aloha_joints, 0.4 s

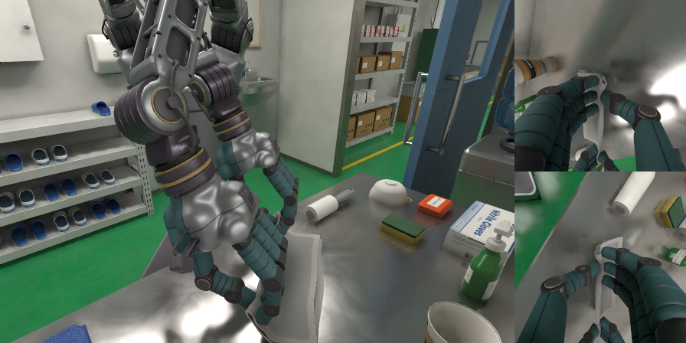R joints -30 66 6 95 -14 14 -38, 580 380 83, 6 42 -91, 10 90 42, 4, tips 0 -15 230, 37 14 233, 0 18 234, -37 15 233. L joints -7 63 -17 75 -41 48 112, 821 348 82, 4 42 -91, -11 -90 -42, 5, tips 0 15 229, 37 -15 233, 0 -18 234, -37 -15 233. Torso joints 218. Camera 1198 377 493, -91 -7 -42, -8 100 1
[-0.126, 1.094, -0.305, 1.317, -0.723, 0.834, 1.959, 0.02, 0.000, 0.015, 0.229, 0.037, -0.015, 0.233, 0.000, -0.018, 0.234, -0.037, -0.015, 0.233, -0.526, 1.159, 0.109, 1.654, -0.251, 0.241, -0.663, 0.02, 0.000, -0.015, 0.230, 0.037, 0.014, 0.233, 0.000, 0.018, 0.234, -0.037, 0.015, 0.233, 0.218]

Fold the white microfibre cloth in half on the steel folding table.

[-0.168, 1.158, -0.305, 1.325, -0.741, 0.805, 2.046, 0.01, 0.000, 0.015, 0.230, 0.037, -0.015, 0.232, 0.000, -0.016, 0.233, -0.037, -0.016, 0.233, -0.448, 1.171, 0.107, 1.729, -0.280, 0.161, -0.714, 0.00, 0.000, -0.014, 0.229, 0.037, 0.015, 0.233, 0.000, 0.015, 0.233, -0.037, 0.015, 0.233, 0.217]
